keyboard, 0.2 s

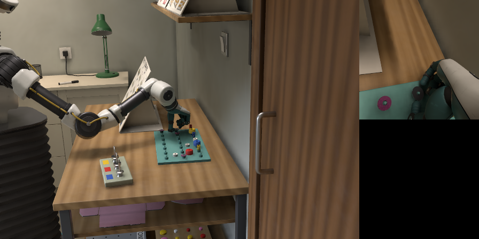R -29 579 1653, 0 100 0, 58 0 81, 20, tips 17 23 106, 17 71 108, 6 44 74, -10 41 66, -21 39 60. Base. Camera 594, -1 30 95, 100 3 0

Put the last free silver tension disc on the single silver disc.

> x1 thumb 1 3 0 index 0 -3 0
